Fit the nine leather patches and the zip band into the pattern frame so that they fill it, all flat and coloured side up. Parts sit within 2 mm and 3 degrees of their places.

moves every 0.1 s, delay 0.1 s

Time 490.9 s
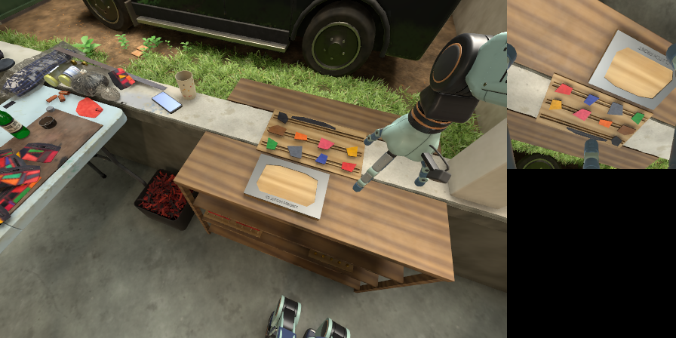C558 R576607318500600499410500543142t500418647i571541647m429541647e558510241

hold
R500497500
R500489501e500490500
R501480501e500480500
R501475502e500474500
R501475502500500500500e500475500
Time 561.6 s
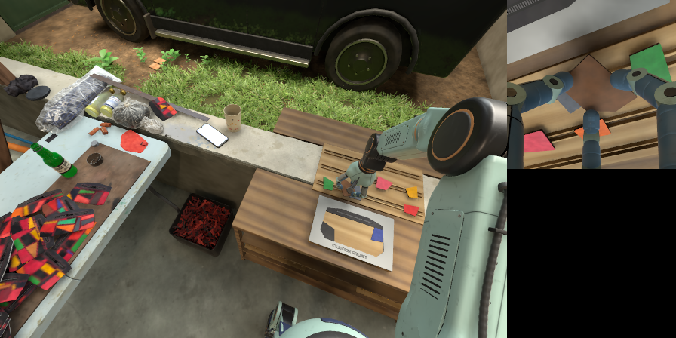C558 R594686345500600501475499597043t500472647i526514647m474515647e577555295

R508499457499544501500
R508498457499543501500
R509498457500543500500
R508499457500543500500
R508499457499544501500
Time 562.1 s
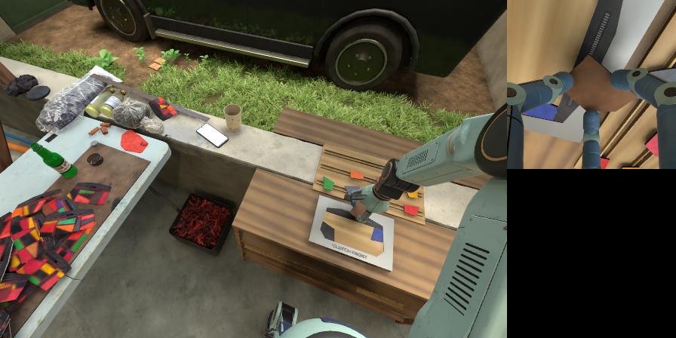C558 R599685321500600501555499583043t500472647i526514647m474515647e582545286

R508498458499543501500
R508499459500542500500
R507504464500538500500
R506509469499531500500
R504513477499523500500
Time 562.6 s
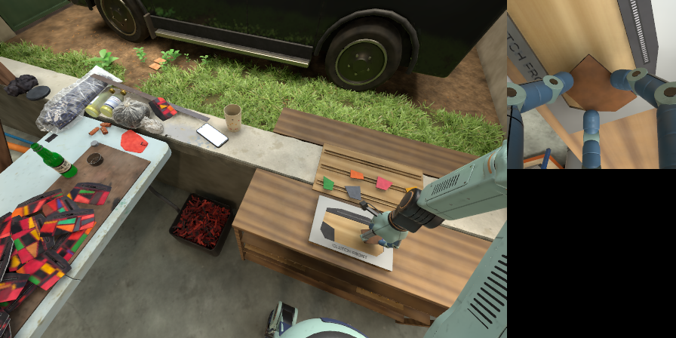C558 R602686299500600500598500521043t500472647i526514647m473515647e588540279

R503514484500515500500
R502513492500508500500
R501509497500503500500
R500505499
hold
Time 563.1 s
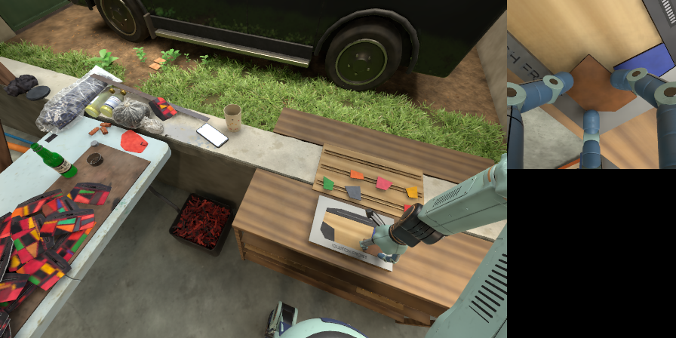C558 R604692293500600500600500500043t500472647i526514647m473515647e593544280

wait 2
R499500501500501500500
R499501501500502500500
hold
R500501501
R500502501
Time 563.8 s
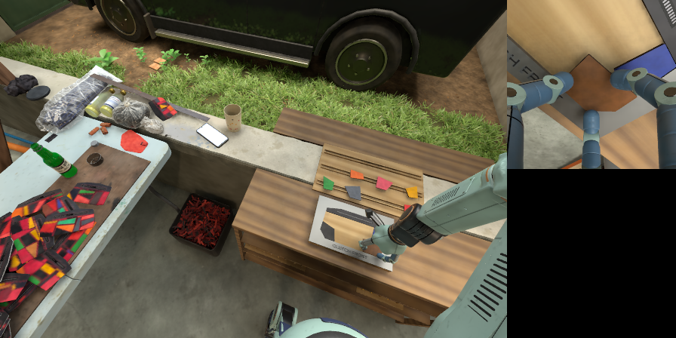C558 R603693293500600500600500499043t500472647i526514647m473515647e593545280

hold
R500502500
hold
R501501500
R501500499
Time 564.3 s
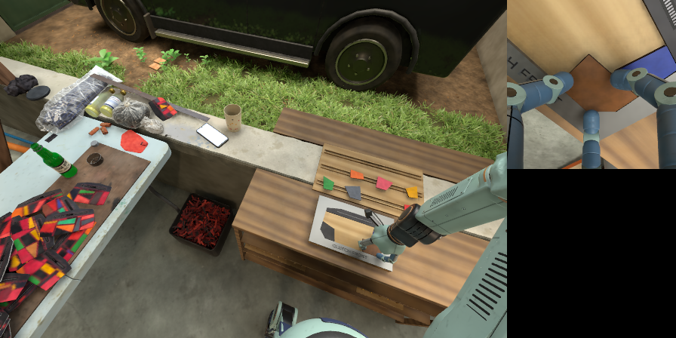C558 R603694294500600500600500499043t500472647i526514647m473515647e593545281

hold
hold
hold
Rt500498500i502501500m498501500
Rt500498499
hold
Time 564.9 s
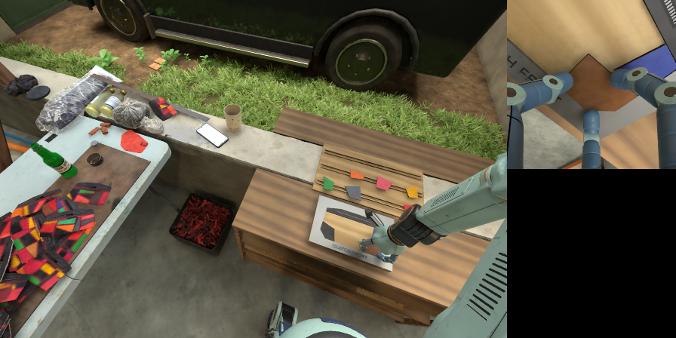C558 R604694293500600500600500499043t500471647i527513647m474515647e593545280

Rt500497500i502501500m498501500
Rt500496501i502501500
Ri502501500m497502501
Ri502501500m496502501
Ri502501500
hold
Rm496502501
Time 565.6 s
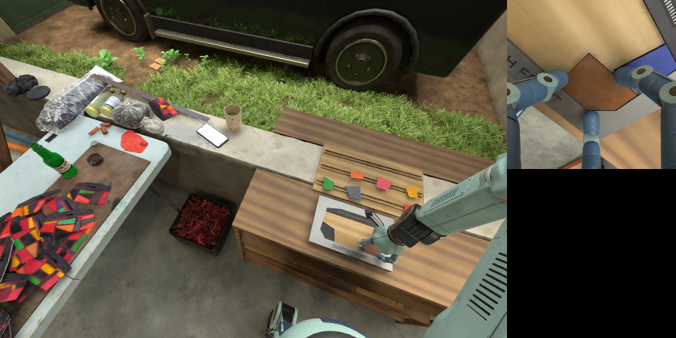C558 R604694293500600500600500499052t500466647i531516647m472516646e593545280

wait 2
R500497500t500498500i499502500m497502500
R501493501
R506488504500498500500
R512485508500495500500
R520486514500491500500
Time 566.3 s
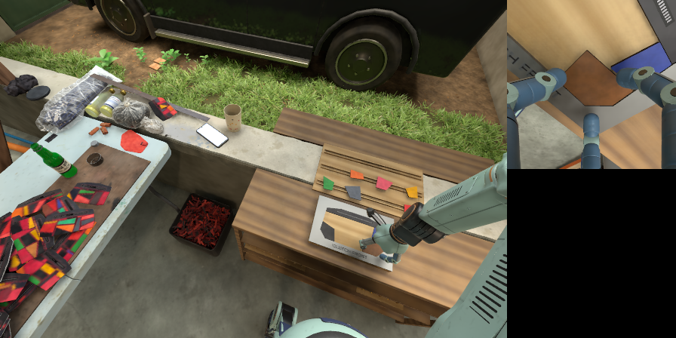C558 R605691294500600500600500500055t500464647i530518647m469518647e593543279

R527489520500488500500m501500500
R536492526500485500500
R542497530500482500500
R545499532500481499500
R546499533500480499500
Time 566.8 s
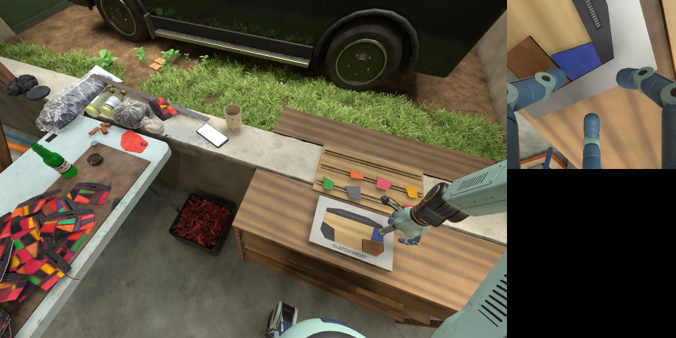C558 R621685306500600500597500525055t500464647i530518647m469518646e597544277

R545500532500480500500
R545501531500481500500
R540504528500483499500
R533509523501486499500
R524513517501490499500
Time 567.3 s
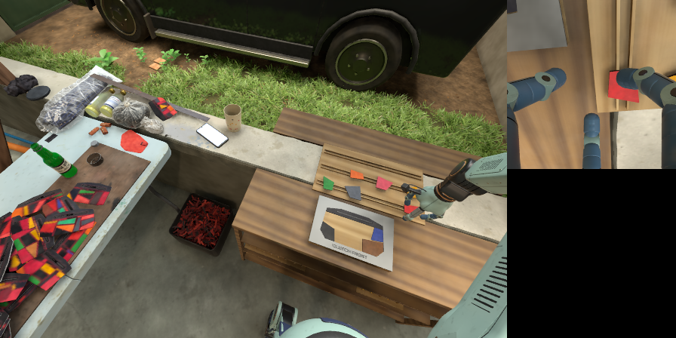C558 R645686323499600499582501558055t500464647i530518647m469518646e606559280

R516515511500493499500
R508513506
R503509503501499499500
R500505501
hold
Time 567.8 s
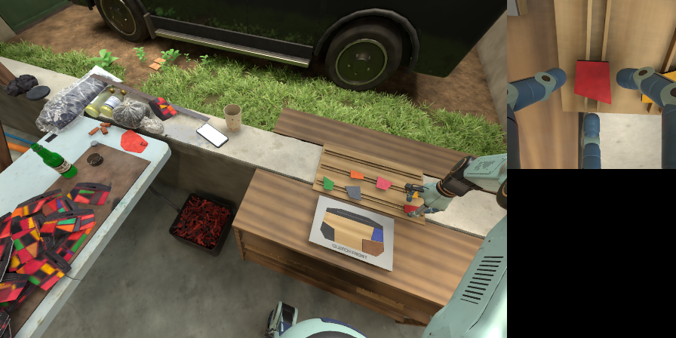C558 R653693328500600500574500567055t500464647i530518647m469518646e610570283

hold
hold
R500504500t500513500i489493500m510494500
R500508500
R500507501t500512500m510494500
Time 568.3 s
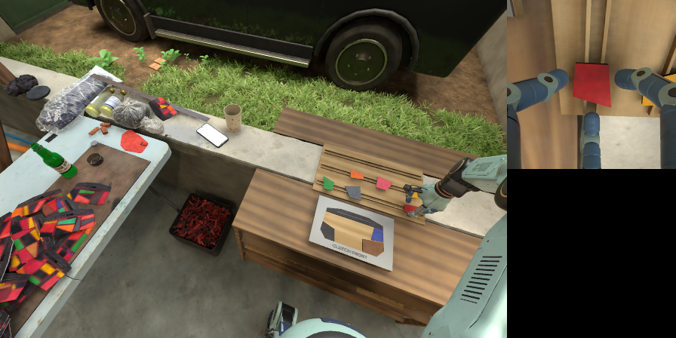C558 R653694328500600500574500567045t500470647i526515647m473516647e610571283

Rt500504499i495497498m504497499
Rt500506498i493496497m506496498
Ri493496497m506496498
Rm506497498
hold
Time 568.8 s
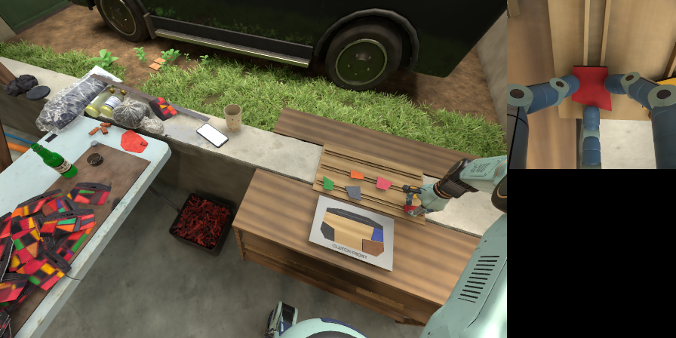C558 R653695329500600500574500567030t500478646i520512646m479512647e610572283

hold
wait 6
R499497500
R498493500500501500500
R493488499500505500500t500503499i495497498m504498498
R485485498500509500500
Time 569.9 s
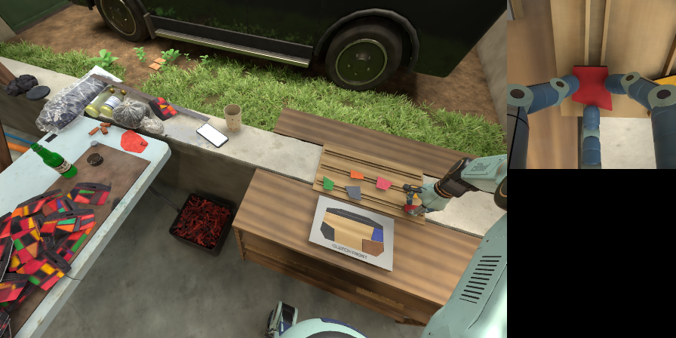C558 R653693328500600500575500566030t500478647i520512647m480512647e610570283

R473484497500515500500
R463487496500521501500
R452491495500528501500
R443495494500532501500t500504499i494496498
R439497493500534501500m505497499
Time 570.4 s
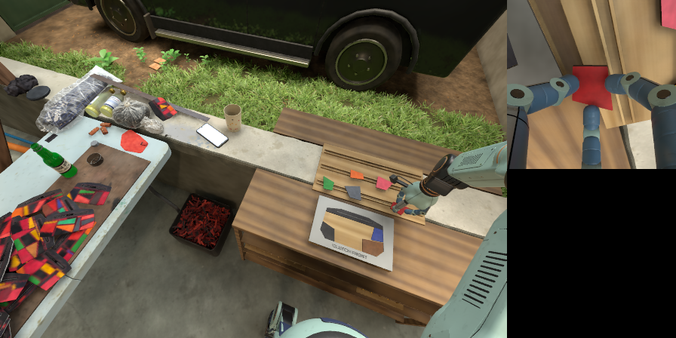C558 R633687326500600500595500532030t500478647i520512647m480512646e601557283

R438498492500536501500t500505498m505497498
R438498492500536501500
R438498493500535501500
R439498493500535501500
R440499493500535501500
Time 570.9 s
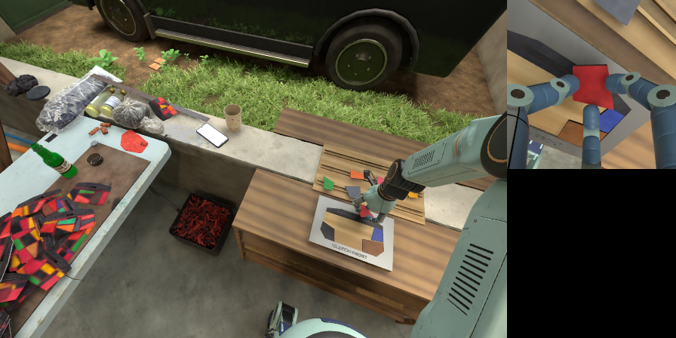C558 R599685322501600500594500466029t500478647i520512647m481511646e584546286

R447503494500531501500
R456507495500526501500
R467512496500519501500
R477514497500513501500
R488513498500507501500
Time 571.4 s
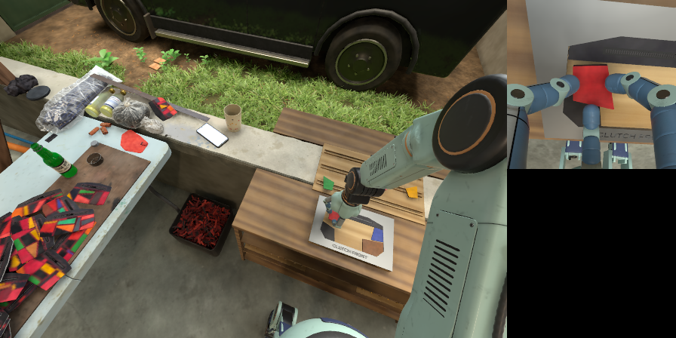C558 R574689320501600500567500426029t500478646i520512647m481511646e569544290

R496510500500503501500t500503499i495497498m503499499
R500505500
hold
hold
hold
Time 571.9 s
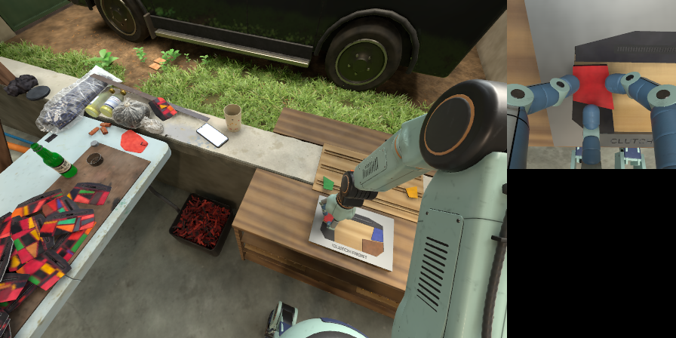C558 R572692319500600500564500423029t500478647i520512647m481511646e568547292

R500501500500502500500
R500502499500504500500
R500502499
R500502500
R500502500
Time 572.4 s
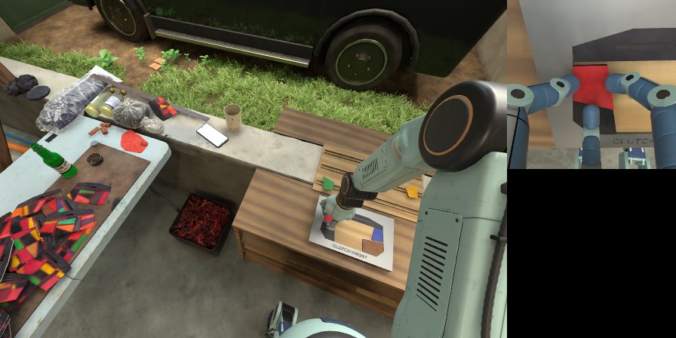C558 R572693319500600500561500421029t500478647i520512647m481511646e568547292

R500502500
hold
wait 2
Rt500498500i501501500m499501500
hold
hold
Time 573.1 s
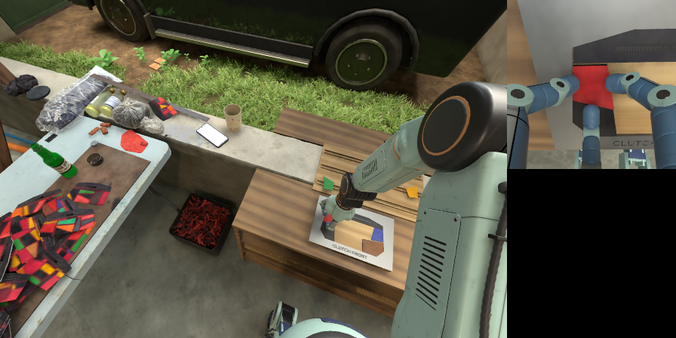C558 R572694319500600500561500421030t500478646i520512647m481511646e568548293

Rt500498500i502501500m498501500
Rt500498500m498501500
Rt500497500m498501500
Rt500497500i502500499m497501500
Rt500497500m497502500
Ri502501499
Ri502501500
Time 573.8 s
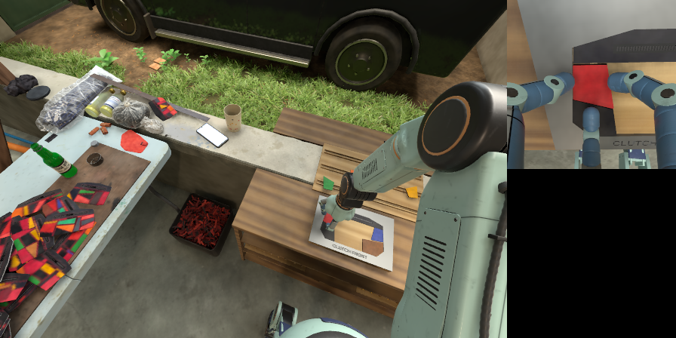C558 R572694319500600500561500421038t500472647i523513646m477513646e568548293

Ri502502500
Ri503502500
R500499500t500495500i505503500m495503500
R500496500
R501493500500499500500
R503489503500495500500
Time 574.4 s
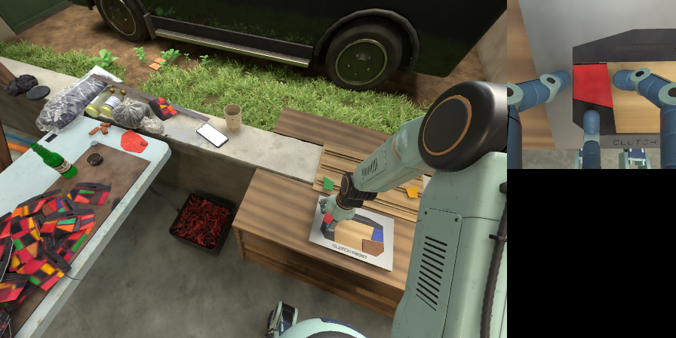C558 R572693319500600500561500421049t500468647i528516646m472516646e568547292

R505485507500489500500
R509485512500481500500
R513489517500474499500
R517493523500466499500
R520497526499460500500
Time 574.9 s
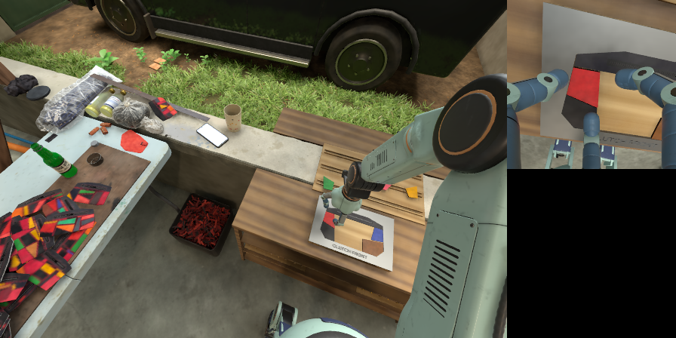C558 R576687323500600500577500437052t500467647i529517646m470517646e569544290

R521500528499456500500
R521500528500455499500
R521500528501456499500
R522500528501456500500
R522500528500456500500
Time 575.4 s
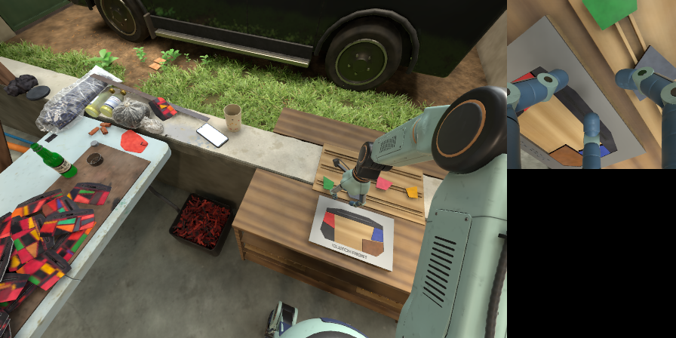C558 R588685339500600500598500519052t500467647i529517646m470517646e574550293

R522499528500455499500
R521500528500455499500
R521500528500456499500
R521500528501456500500
R521501527501456500500
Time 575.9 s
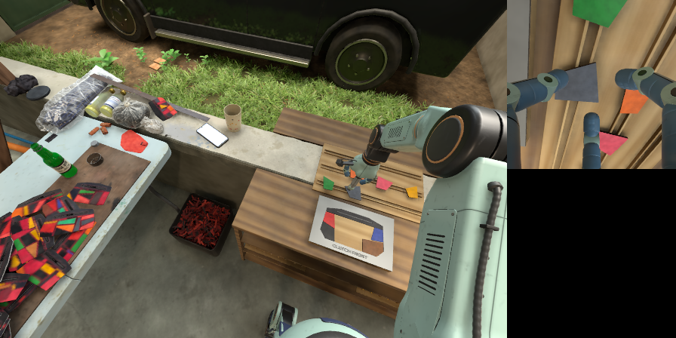C558 R600685355500600499552500586052t500467647i529517646m470517646e580561297

R518505524500461499500
R515509520500468499500
R512513515501476500500
R508515510501484500500
R504513505500492499500
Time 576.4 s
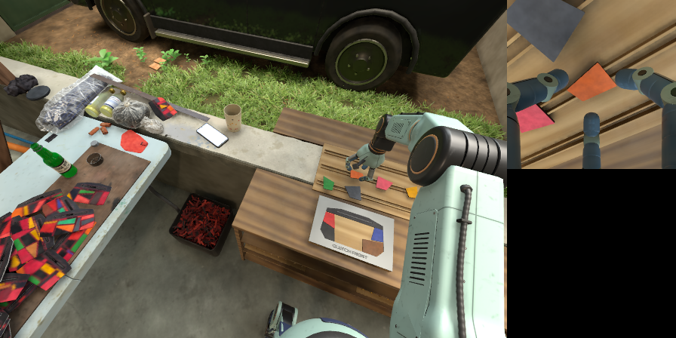C558 R609689367499600500487500599052t500467647i529517646m470517646e584576301

R501510502500497499500
hold
hold
R500500500
hold
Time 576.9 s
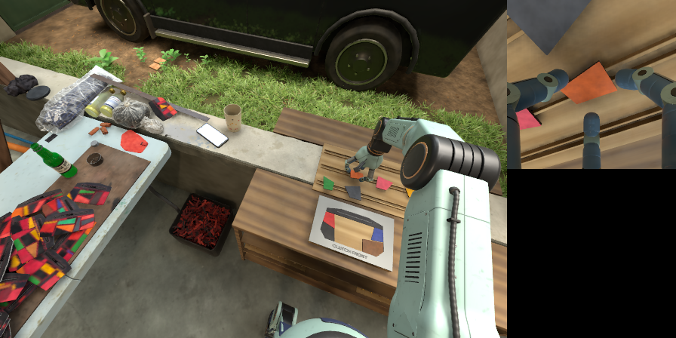C558 R610693368500600500480500598052t500467647i529517646m470517646e584581302

R500501500t500506500i496498500m504497500
R500505500t500512500i490494500m510494500
R499509500t500512500
R499507500t500505500i491495500m509495500
R500502500t500504500i496498500m504498500
Rt500501500i500501500m502499500
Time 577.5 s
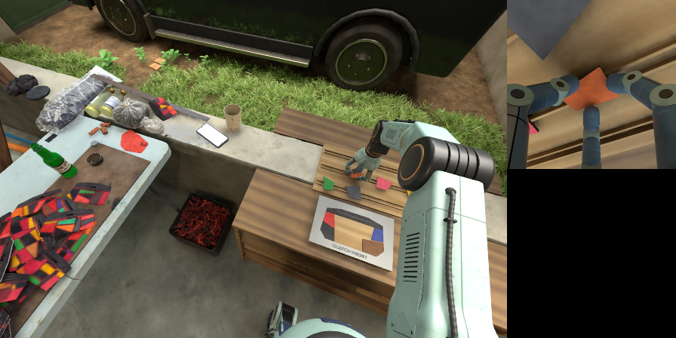C558 R610696368500600500480500598031t500478647i521512646m479512646e584583302

Rt500505498i495498498m504498498
Rt500506498i494496498m506496498
hold
Ri495497498
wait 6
R500498500
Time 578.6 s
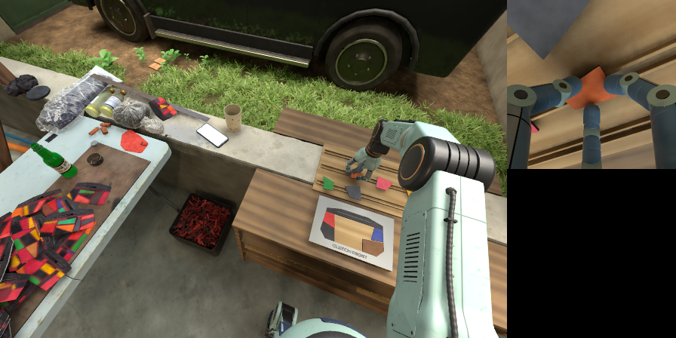C558 R610695368500600500480500598027t500481646i519511646m481512647e584582302

R500494498500502500500
R500488493500506500500
R499484486500511500500
R498484477500518501500
R498486467500526501500
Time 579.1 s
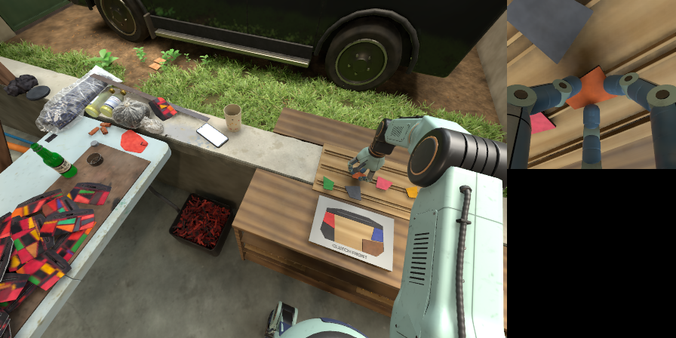C558 R610691365500600500489500599027t500480646i519511646m481511647e584575300

R497491457500534500500
R496495450500539500500
R496497446500542501500
R496497445499543501500
R497497444499544501500
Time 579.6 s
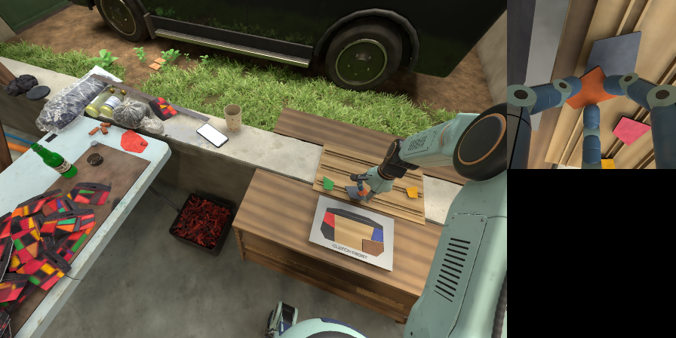C558 R608686338500600501559499581027t500480646i518511646m481511647e585555292

R496498446499542501500
R497503452499537501500
R497508460499532500500
R498512471499524500500
R499513481500515500500
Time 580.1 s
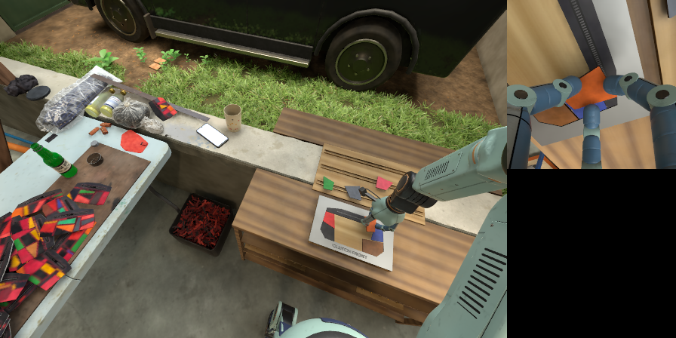C558 R606688312500600500597500524027t500480646i518511646m481511647e588545283

R500512490500508500500
R499510496
hold
R500501500
hold
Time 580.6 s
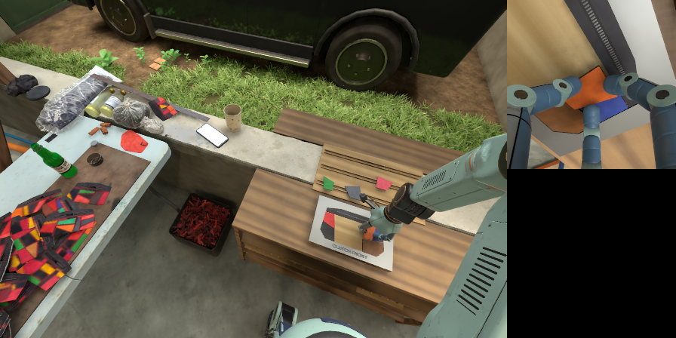C558 R605692308500600500599500513027t500480646i518511646m481511647e590547284

hold
R499501500500501500500
R499501501
R499501501
R500502501
R500503501
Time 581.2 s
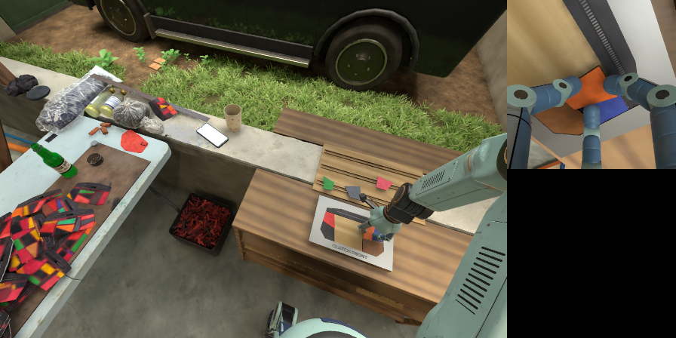C558 R605693308500600500599500512027t500480646i518511646m481511647e590548284

hold
R500501500
R500501500
R501501499
hold
hold
